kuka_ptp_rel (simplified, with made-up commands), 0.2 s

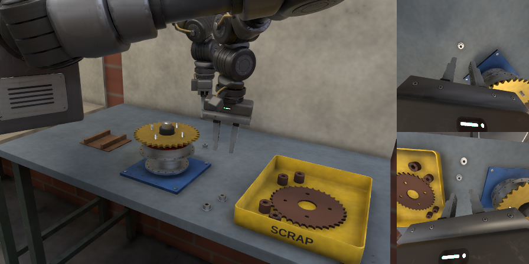R joints 108 38 -118 123 -65 4 -48, 441 -247 152, -1 6 -100, -64 76 6, 30. L joints 99 -2 -117 65 -66 21 122, 602 38 133, -1 -4 -100, -60 -80 3, 30. Torso joints 752. Base. Camera -54 -786 471, 57 74 -36, 80 -60 3

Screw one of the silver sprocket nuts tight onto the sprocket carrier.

R: PTP_REL {A1 -3.82, A2 -1.51, A3 -2.99, A4 -1.60, A5 2.17, A6 -5.18, A7 -21.43}
L: PTP_REL {A1 -4.06, A2 -2.39, A3 -1.75, A4 -5.53, A5 0.65, A6 -1.02, A7 2.37}
